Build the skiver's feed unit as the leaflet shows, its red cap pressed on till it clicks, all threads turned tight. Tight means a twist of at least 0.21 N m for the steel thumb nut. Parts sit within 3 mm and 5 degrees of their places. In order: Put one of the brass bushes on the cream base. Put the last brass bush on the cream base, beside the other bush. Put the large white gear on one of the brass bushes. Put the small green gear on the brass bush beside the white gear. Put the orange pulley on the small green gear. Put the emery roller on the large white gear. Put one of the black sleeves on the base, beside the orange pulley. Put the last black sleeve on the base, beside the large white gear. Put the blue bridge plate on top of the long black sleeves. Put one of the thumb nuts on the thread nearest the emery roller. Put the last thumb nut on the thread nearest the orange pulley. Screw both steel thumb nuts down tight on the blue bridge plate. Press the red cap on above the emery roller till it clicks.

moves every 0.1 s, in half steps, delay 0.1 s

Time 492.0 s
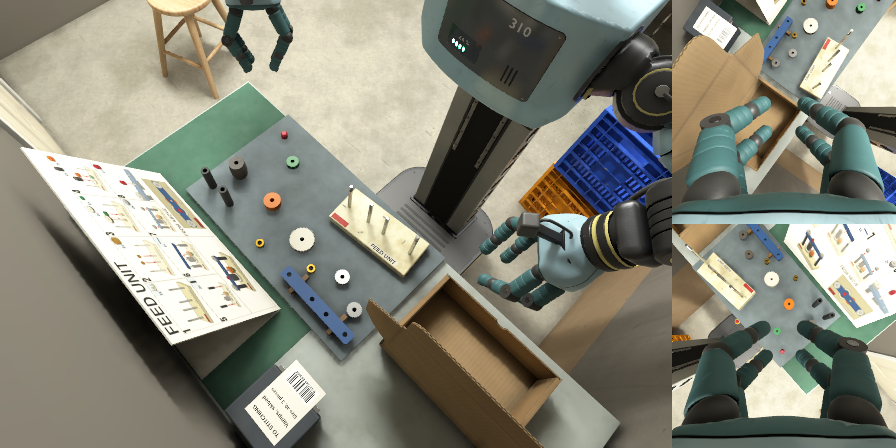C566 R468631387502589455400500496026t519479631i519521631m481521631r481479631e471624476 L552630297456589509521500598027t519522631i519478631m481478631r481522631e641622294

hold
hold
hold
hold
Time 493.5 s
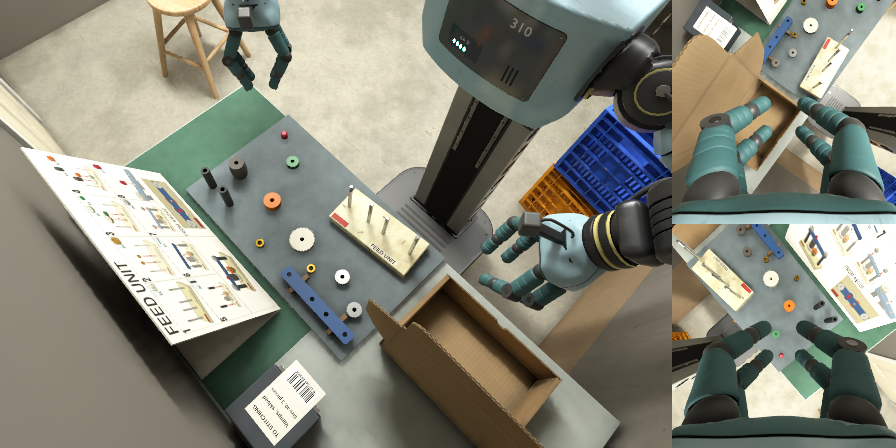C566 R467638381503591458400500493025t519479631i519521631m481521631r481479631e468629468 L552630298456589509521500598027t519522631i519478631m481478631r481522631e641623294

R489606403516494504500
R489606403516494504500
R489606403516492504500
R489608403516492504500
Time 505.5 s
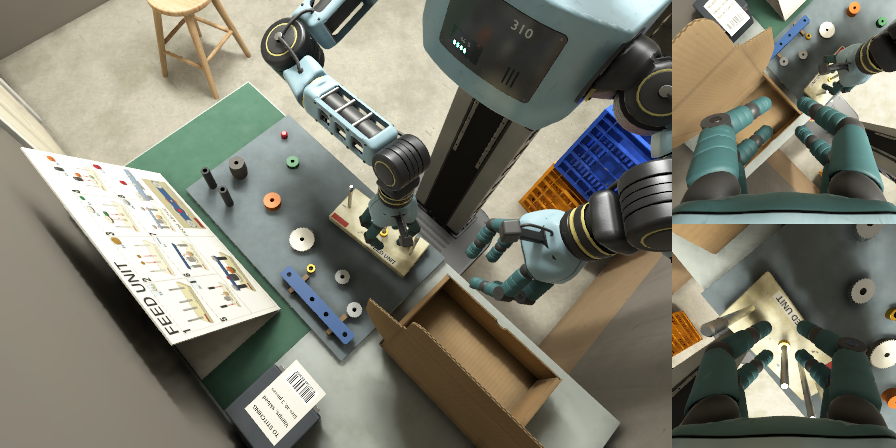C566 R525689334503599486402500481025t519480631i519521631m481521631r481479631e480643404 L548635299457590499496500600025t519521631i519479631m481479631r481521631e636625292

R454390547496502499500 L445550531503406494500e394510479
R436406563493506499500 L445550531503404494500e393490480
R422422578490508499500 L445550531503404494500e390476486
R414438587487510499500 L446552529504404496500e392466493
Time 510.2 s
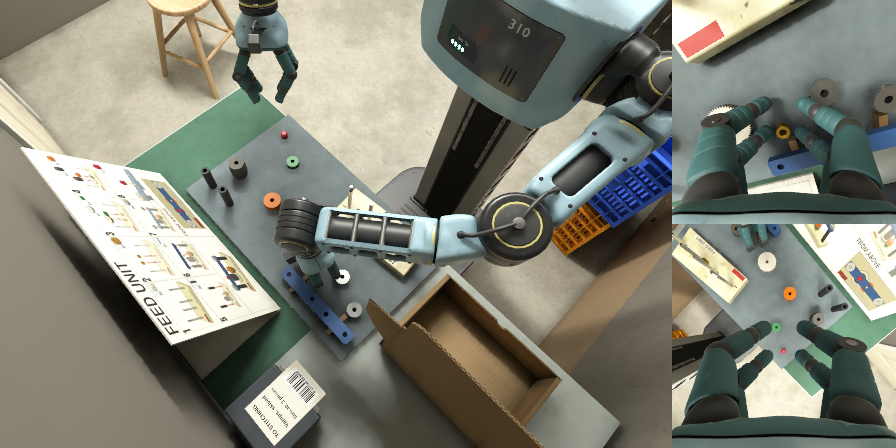C566 R469647385500593462400500499025t519480631i519521631m481521631r481479631e473618479 L491701323513599506540500408025t519521631i519479631m481479631r481521631e560633312

hold
hold
L503500500
L503502500
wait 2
R503498500 L501500501
L500498503
hold
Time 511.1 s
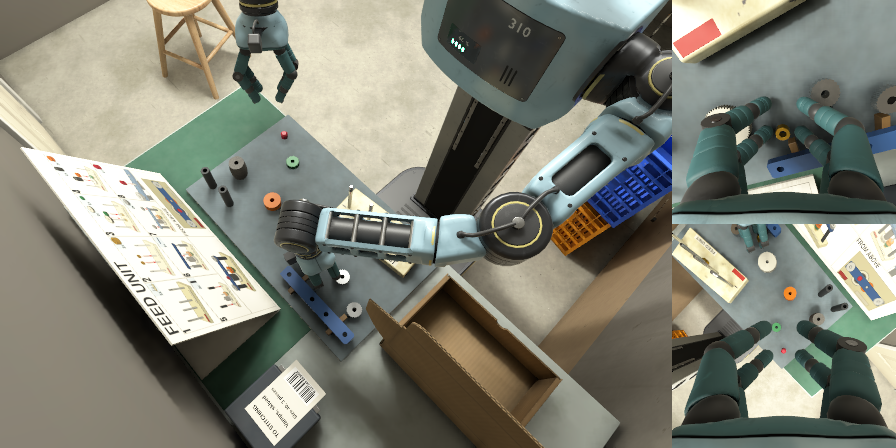C566 R469647385500593462400500499025t519480631i519521631m481521631r481479631e473618479 L491702322513599505540500408025t519521631i519479631m481479631r481521631e560633312

hold
hold
hold
Lt500495500i500505500m500505500r500495500
hold
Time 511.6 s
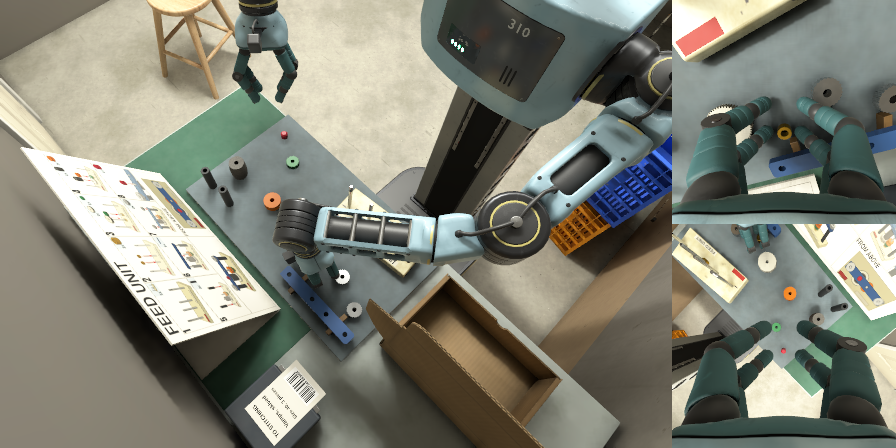C566 R469647385500593462400500499025t519480631i519521631m481521631r481479631e473618479 L491701323513599506540500408025t519521631i519479631m481480631r481521631e559633312

L503498500t500495500i500505500m500505500r500495500
Lt500495500i500505500m500505500r500495500
Lt500495500i500505500m500505500r500495500
Lt500495500i500505500m500500499r500500499
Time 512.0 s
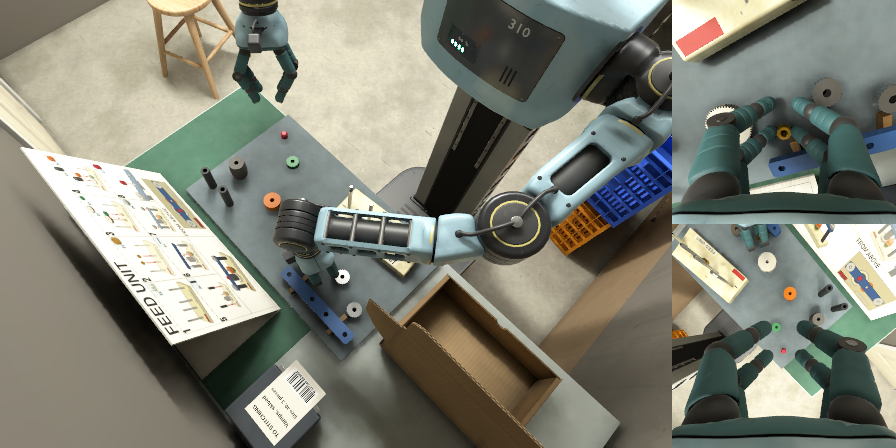C566 R469647385500593462400500499025t519480631i519521631m481521631r481479631e473618479 L491701323513599506540500408014t519515631i519485631m481484631r481516631e559633312

Lt500495500i500505500m500500499r500500499
Lt500495500i500505500
Lt500495500i500505500
Lt500496500i500505500m500499500r500500501
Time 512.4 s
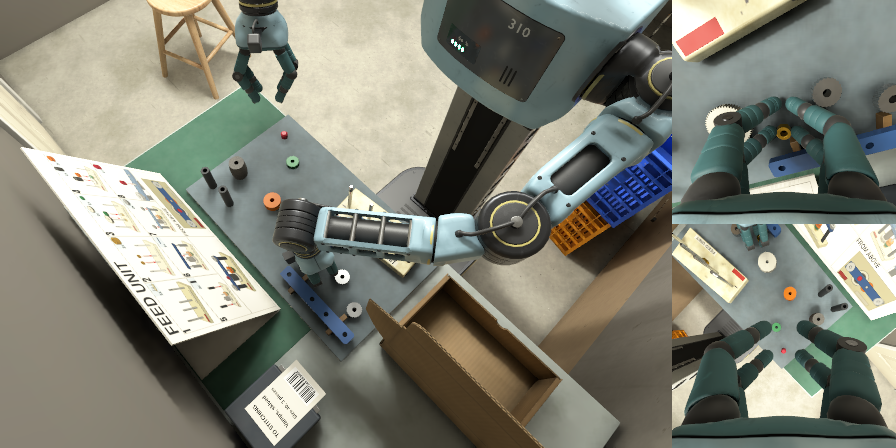C566 R469647385500593462400500499025t519480631i519521631m481521631r481479631e473618479 L491701323513599506540500408000t519508631i519491631m481484631r481516631e559633312

Lt500498499i500502499m500503499r500497499
Lt500497498i500506497m500507498r500493498
Lt500496498
Li500505498m500506499
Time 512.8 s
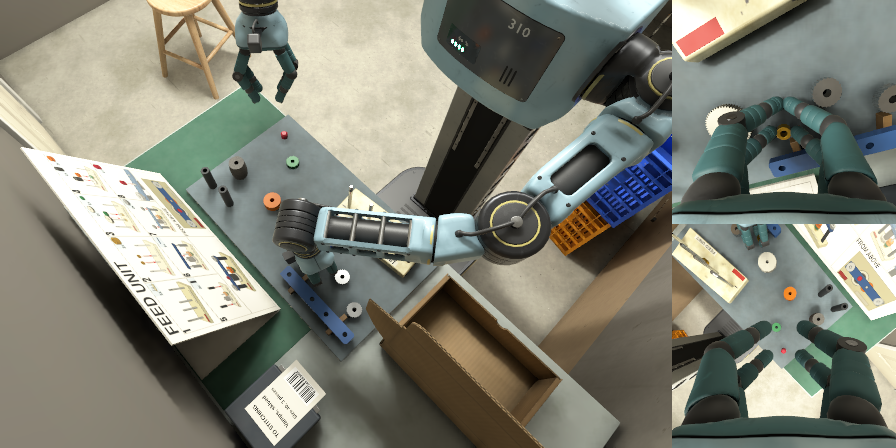C566 R469647385500593462400500499025t519480631i519521631m481521631r481479631e473618479 L491701323513599506540500408000t519506631i519493631m481485631r481515631e559633312

Lm500505499
hold
hold
L507466504
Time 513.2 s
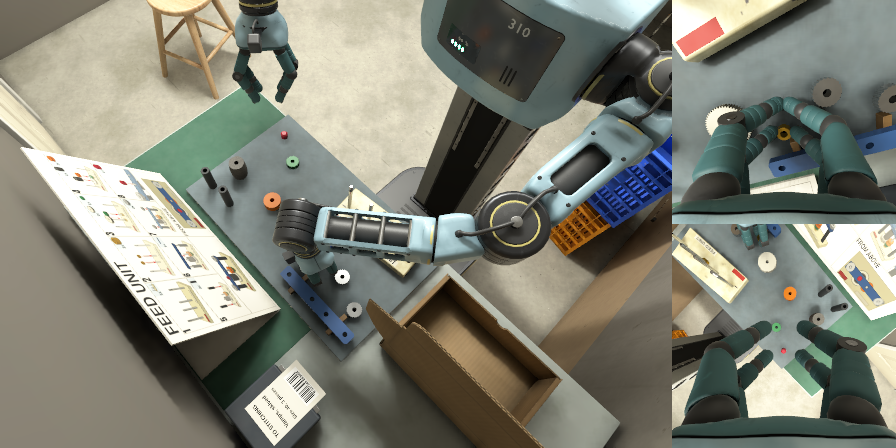C566 R469647385500593462400500499025t519480631i519521631m481521631r481479631e473618479 L491701323513599506540500408000t519506631i519493631m481485631r481515631e559633312

L510436507500502500500t500497499
L518420513500518500500t500498499i500504498
L522428518500540500500
L522450518500566500500
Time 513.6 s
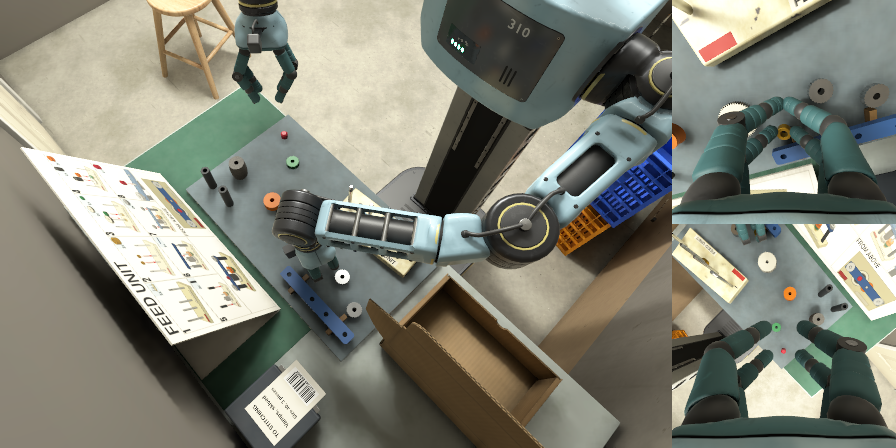C566 R469647385501593462400500499025t519480631i519521631m481521631r481479631e473618479 L492692324513599505536500407000t519506631i519493631m481485631r481515631e561628309

L518468516500582500500
L515480514500592500500
L515484511500596500500
L516484512500598500500
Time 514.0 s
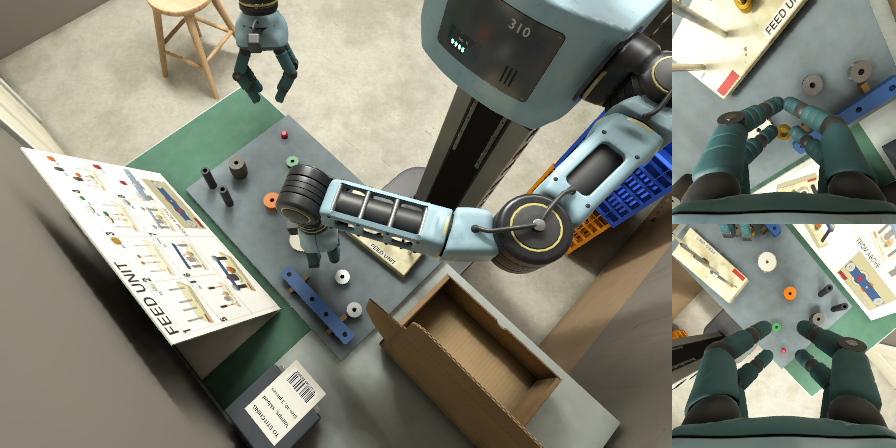C566 R469647385501593462400500499025t519480631i519521631m481521631r481479631e473618479 L495687327513599498491500400000t519506631i519493631m481485631r481515631e562626307

L518482513500598500500
L520482516499598499500
L522480518499598499500
L523480519500598500500
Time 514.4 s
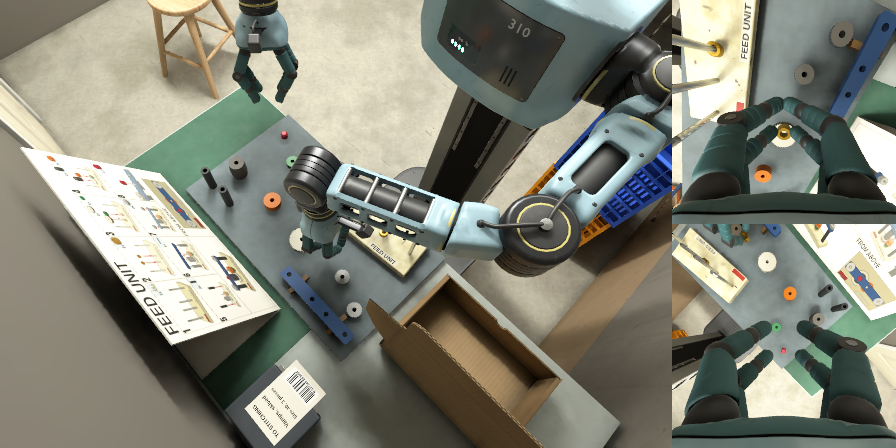C566 R469647385501593462400500499025t519480631i519521631m481521631r481479631e473618479 L497684329510599491439499421000t519506631i519493631m481485631r481515631e563623305

L522480520501598499500
L523482519501598499500
L523480519500598500500
L523480519500596500500i500503498
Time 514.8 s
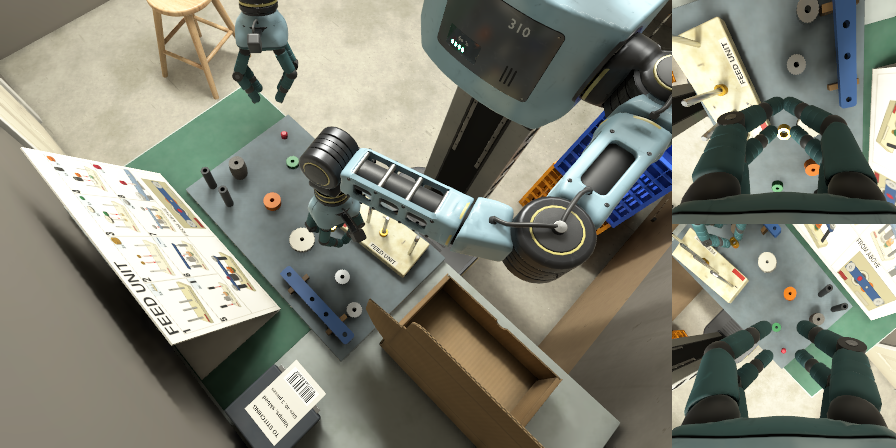C566 R469647385501593462400500499025t519480631i519521631m481521631r481479631e473618479 L500681332505599487406500465000t519506631i519493631m481485631r481515631e566620302

L523480519500596500500
L523480519499596499500t500498499
L523480519500598500500
L523482519501598499500
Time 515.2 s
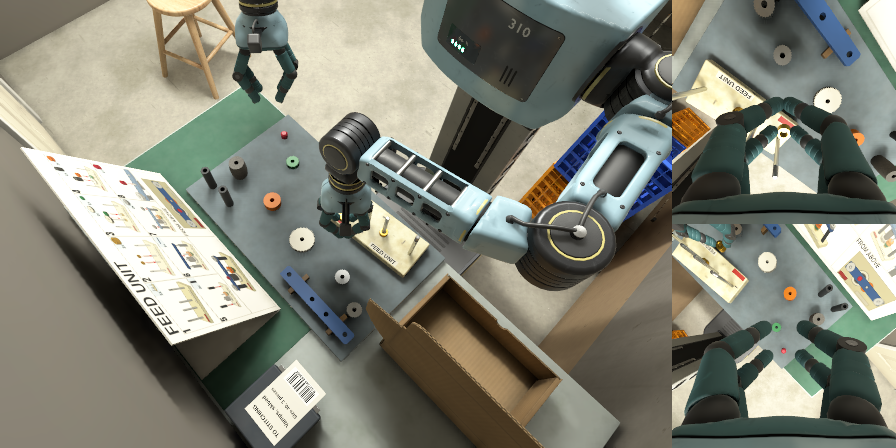C566 R469647385501593462400500499025t519480631i519521631m481521631r481479631e473618479 L503678335498599486401499512000t519506631i519493630m481485631r481515631e568618300

L523482516501598499500
L523480516500598500500
L523480516500598500500
L523480519500598500500
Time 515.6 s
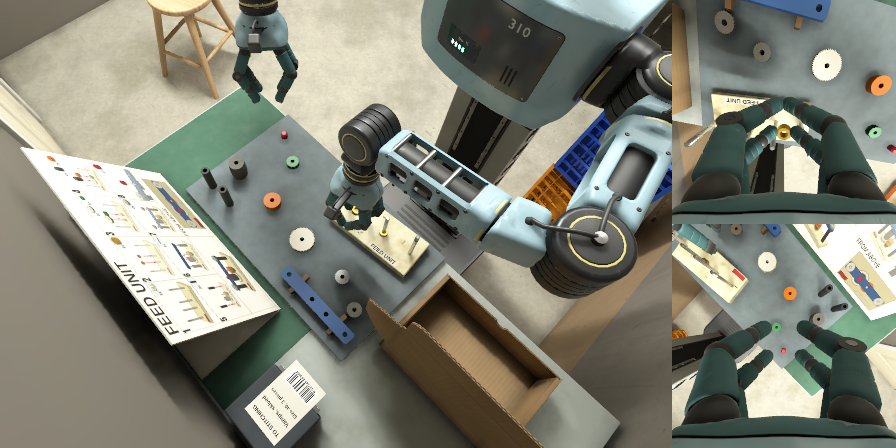C566 R469647385501593462400500499025t519480631i519521631m481521631r481479631e473618479 L506675338491599489423500563000t519506631i519493630m481485631r481515631e572616297

L523480519500598500500
L522480518500598500500
L520480516500598500500
L520484516500598500500
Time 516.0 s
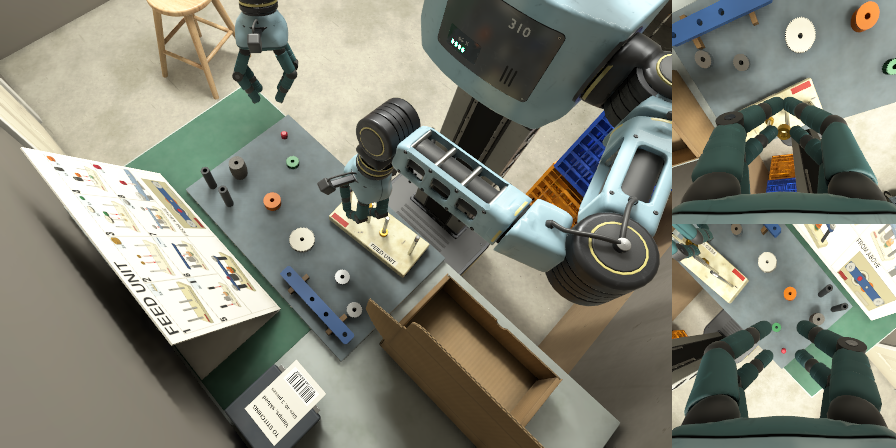C566 R469647385501593462400500499025t519480631i519521631m481521631r481479631e473618479 L509672341486599495468500595000t519506631i519493630m481485631r481515631e576615295

L519486515500598500500
L516488512500598500500
L513490509500596500500
L513494507500588500500
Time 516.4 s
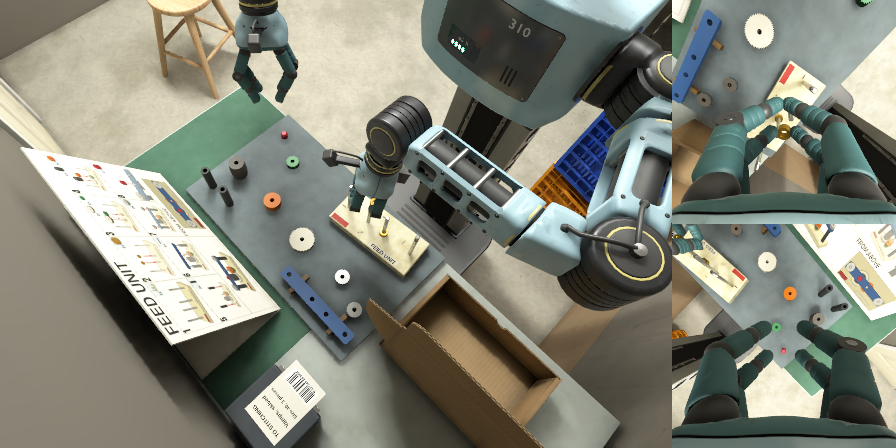C566 R469647385501593462400500499025t519480631i519521631m481521631r481479631e473618479 L512670344486599504530500596000t519506631i519493630m481485631r481515631e580614293

L514500508500576500500
L516518512500550500500
L516534515500526500500
L513532512
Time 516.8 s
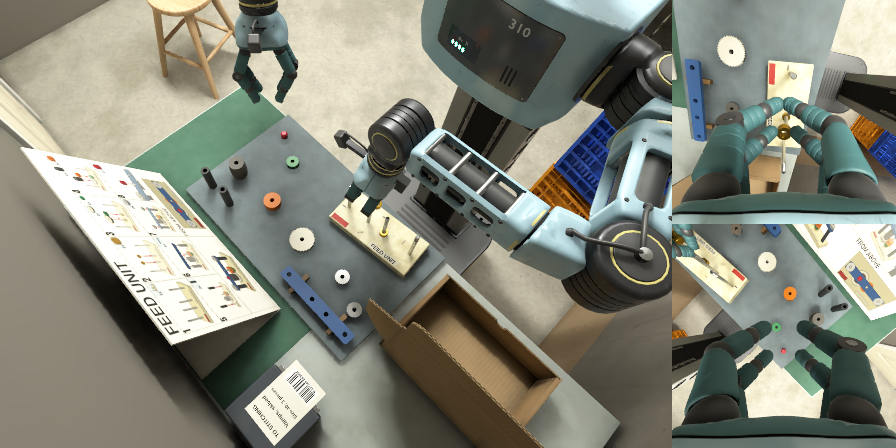C566 R469647385500593462400500499025t519480631i519521631m481521631r481479631e473618479 L514671345489599509564501577000t519506631i519493630m481485631r481515631e580616293

L509520505
hold
L503500500500500500500
hold
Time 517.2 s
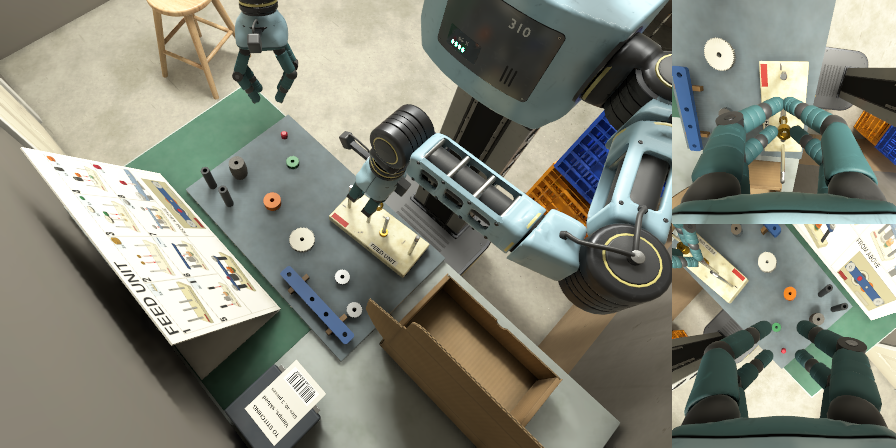C566 R469647385500593462400500499025t519480631i519521631m481521631r481479631e473618479 L515674347489599509566500575000t519506631i519493630m481485631r481515631e580617293

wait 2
L495500506
L486502512
L483504512t500499499
L489506509
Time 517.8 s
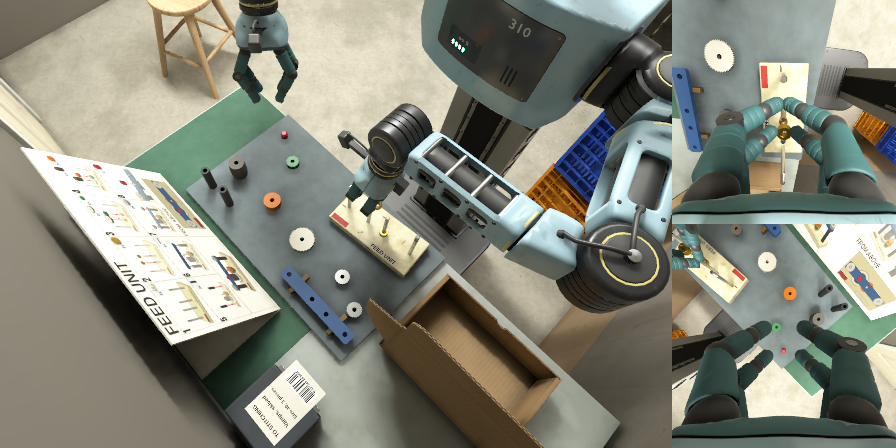C566 R469647385500593462400500499025t519480631i519521631m481521631r481479631e473618479 L514674348489599509566500575000t519506631i519493630m481485631r481515631e578617294

L496508504
L501510501
L503512500
L503514500
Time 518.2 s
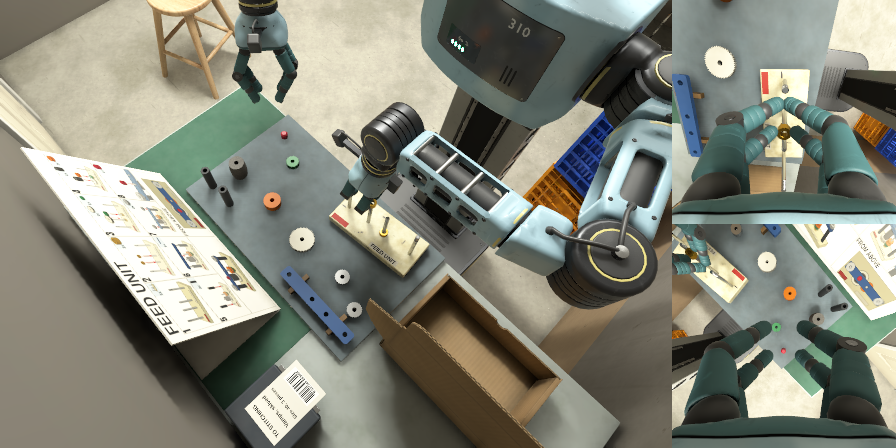C566 R469647385500593462400500499025t519480631i519521631m481521631r481479631e473618479 L512676348489599509566500575000t519506630i519493630m481485631r481515631e577618294

L503510500t500498499
hold
hold
hold
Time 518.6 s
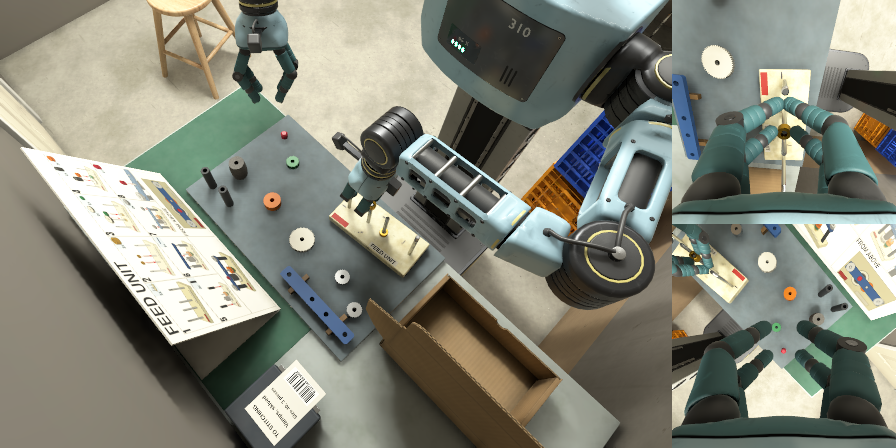C566 R469647385500593462400500499025t519480631i519521631m481521631r481479631e473618479 L512677348489599509566500575000t519506630i519493630m481485631r481515631e577619294

hold
L503500500
L503510500
L503522500
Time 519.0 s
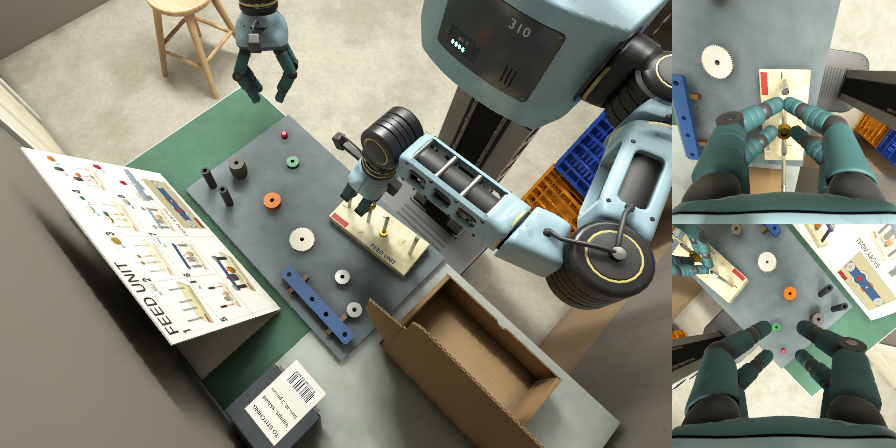C566 R469647385500593462400500499025t519480631i519521631m481521631r481479631e473618479 L512677348489599509566500575000t519506630i519493630m481485631r481515631e577619295

L503536500
L503544500
L503550500
L503552500
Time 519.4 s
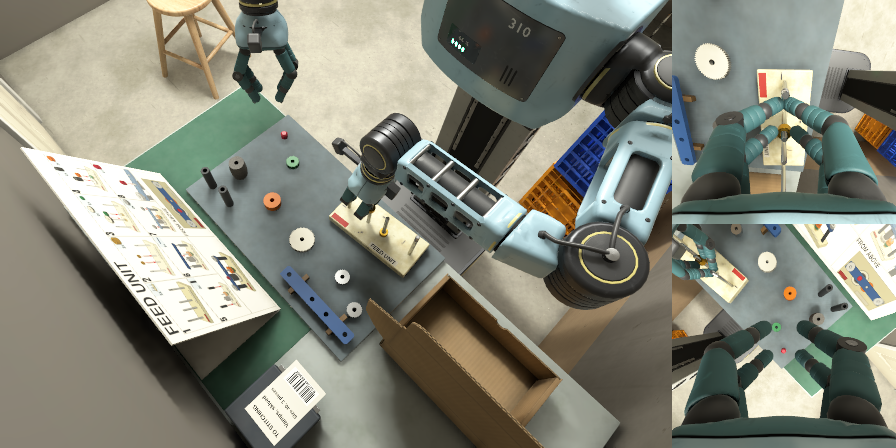C566 R469647385500593462400500499025t519480631i519521631m481521631r481479631e473618479 L512683349489599509566500575000t519506630i519493630m481486631r481515631e577622295

L504552498
L504552498e499518504
L504546498
L503540500
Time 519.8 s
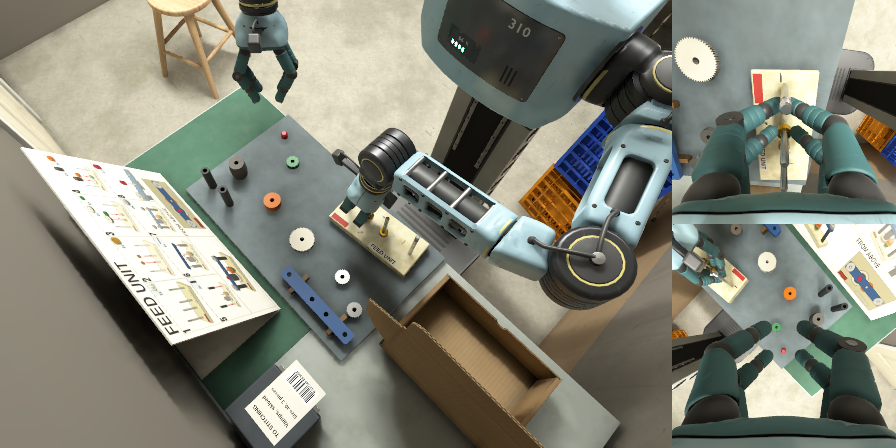C566 R469647385500593462400500499025t519480631i519521631m481521631r481479631e473618479 L512691348489599509566500575000t519506630i519493630m481486631r481515631e577625295

L503524500
L503512500
hold
hold
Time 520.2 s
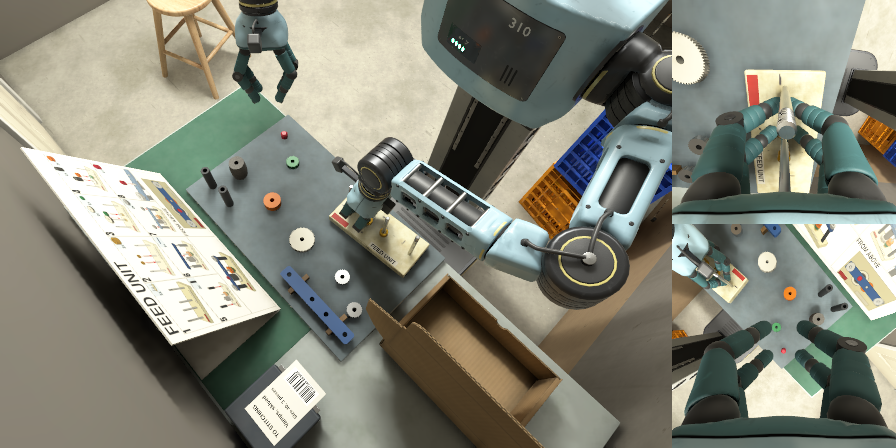C566 R469647385500593462400500499025t519480631i519521631m481521631r481479631e473618479 L512696348489599509566500575000t519506630i519493630m481486631r481515631e577627296

Li500504499
hold
Lt500499500i500502500m500504499r500496499
Lt500506500i500495500m500500499r500500499
Lt500513501i500488501m500496500r500504500
Lt500514501i500486501m500494500r500505500
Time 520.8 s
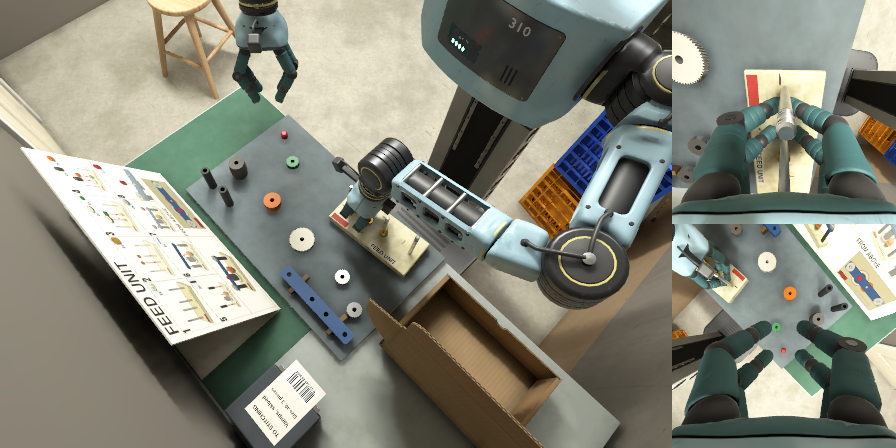C566 R469647385500593462400500499025t519480631i519521631m481521631r481479631e473618479 L512696349489599509566500575000t519507630i519492631m481485631r481515631e577627296

Lm500494500r500505500
Lm500497500
Li500498500r500501500
Li500500499
